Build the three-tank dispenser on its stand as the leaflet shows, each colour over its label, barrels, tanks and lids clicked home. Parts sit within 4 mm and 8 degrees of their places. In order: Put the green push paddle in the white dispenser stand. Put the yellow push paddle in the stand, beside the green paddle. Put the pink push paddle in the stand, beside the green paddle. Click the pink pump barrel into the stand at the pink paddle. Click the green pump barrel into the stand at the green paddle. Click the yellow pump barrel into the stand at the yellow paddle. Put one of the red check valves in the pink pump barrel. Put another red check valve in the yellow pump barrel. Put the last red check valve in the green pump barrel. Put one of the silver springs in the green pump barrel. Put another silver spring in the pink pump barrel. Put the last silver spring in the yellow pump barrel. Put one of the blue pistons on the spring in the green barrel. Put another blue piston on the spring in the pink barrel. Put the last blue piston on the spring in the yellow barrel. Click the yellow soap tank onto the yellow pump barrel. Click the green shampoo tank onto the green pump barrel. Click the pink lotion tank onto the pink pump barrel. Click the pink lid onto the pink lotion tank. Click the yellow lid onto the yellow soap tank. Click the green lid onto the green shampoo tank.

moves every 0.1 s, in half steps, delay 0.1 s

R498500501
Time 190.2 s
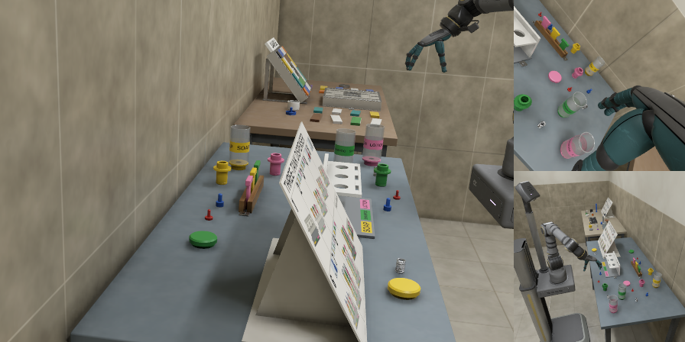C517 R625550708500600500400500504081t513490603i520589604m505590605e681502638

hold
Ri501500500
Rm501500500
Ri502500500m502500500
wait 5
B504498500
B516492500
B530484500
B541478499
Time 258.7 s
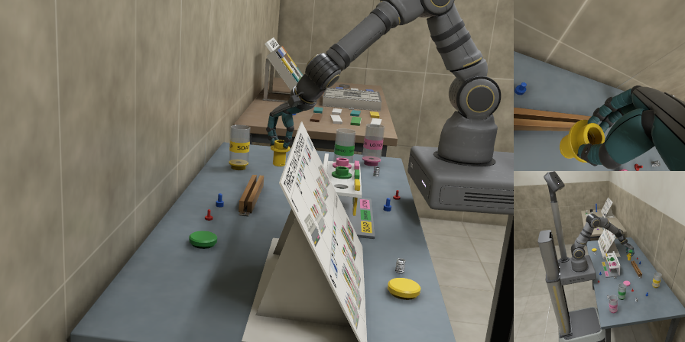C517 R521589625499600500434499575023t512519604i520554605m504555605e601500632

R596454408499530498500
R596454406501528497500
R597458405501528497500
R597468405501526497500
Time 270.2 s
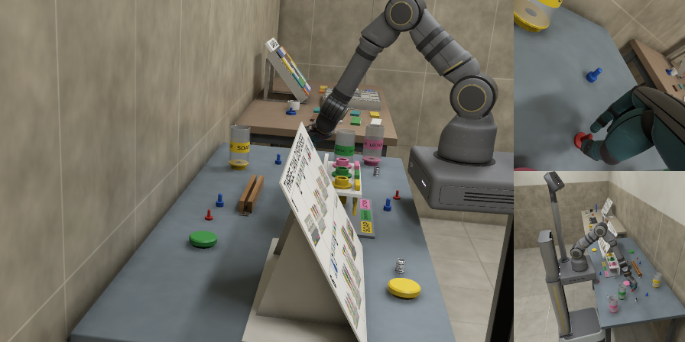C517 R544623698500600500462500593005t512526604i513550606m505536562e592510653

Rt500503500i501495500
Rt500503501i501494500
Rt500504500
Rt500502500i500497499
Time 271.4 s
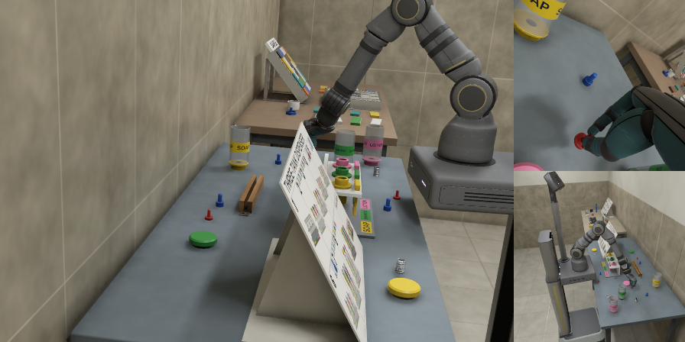C517 R545617695500600500462500593000t513529604i514544606m505537558e595507651

R527432385
R530436377
R529438375
R531438374
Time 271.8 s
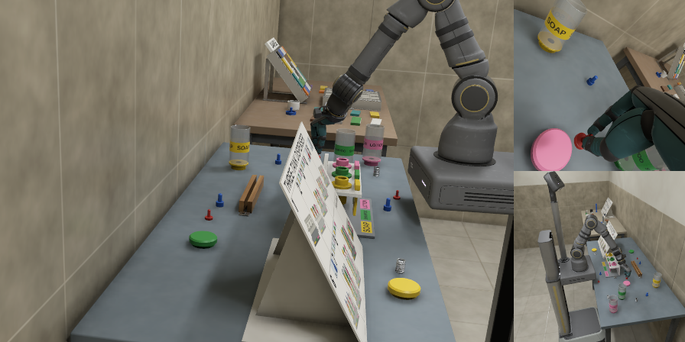C517 R549605677499600501462499593000t513529604i514544606m505537558e607497643

R531438374
R531440374
R531440374
R529448375
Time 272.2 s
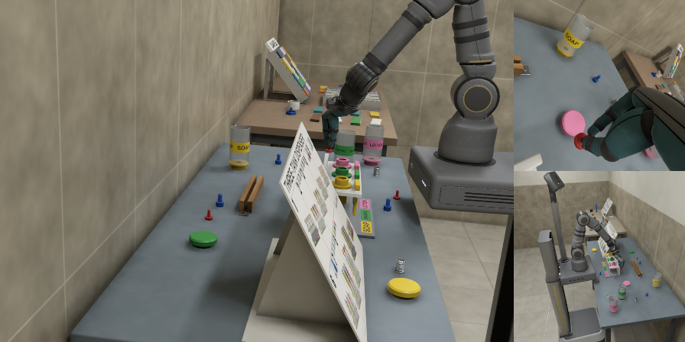C517 R554595656499600501462499593000t513529604i514544606m505537558e619492635

R529458375
R524482394
R516512425
R509526456
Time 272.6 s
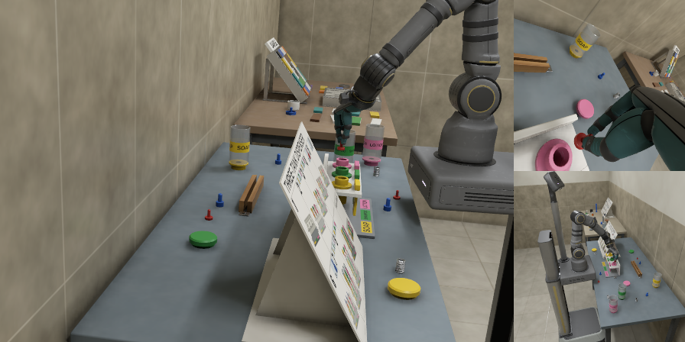C517 R559589637499600501462499593000t513529604i514544606m505537558e628490631

R502524481
hold
hold
hold
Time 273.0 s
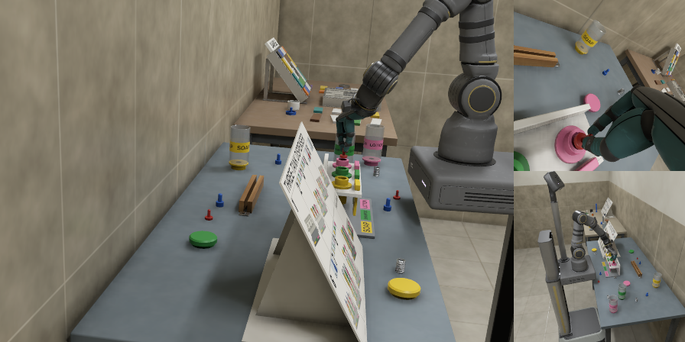C517 R560592633500600500462500593000t513529604i514544606m505537558e624491630

hold
R499500503
R498500505
R497502508
hold
R497504503
R498506501
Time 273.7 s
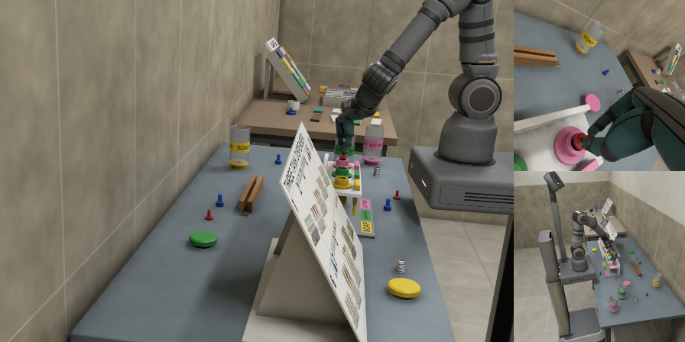C517 R559593633500600500462500593000t513529604i514544606m505537558e624491630

R498510501
R500514500
R501514502
R501516502
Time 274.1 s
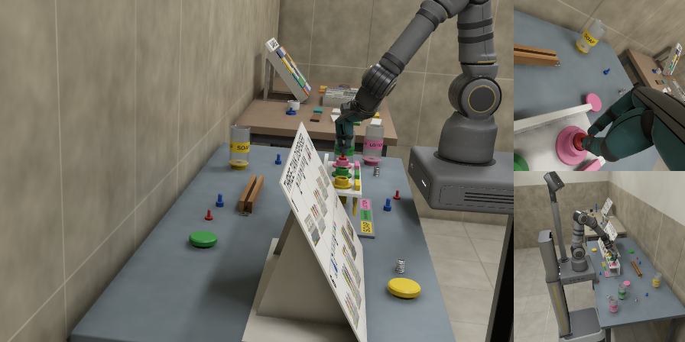C517 R559594633500600500462500593000t513529604i514544606m505537558e623491630

R499512503
hold
hold
hold
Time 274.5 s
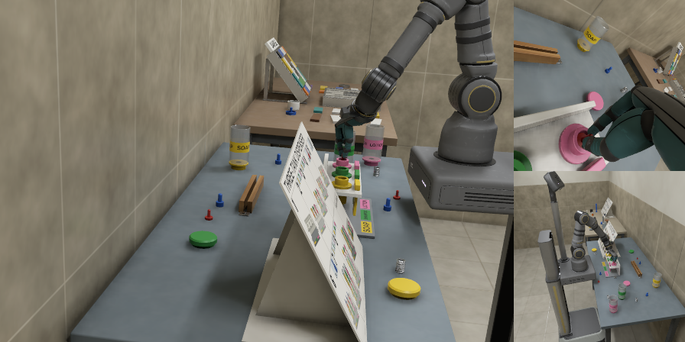C517 R559596633500600500462500593000t513529604i514544606m505537558e621492630

R500502500t500504499i500496499
Rt500501500i500499500
Rt500499500i500501500
Rt500499500
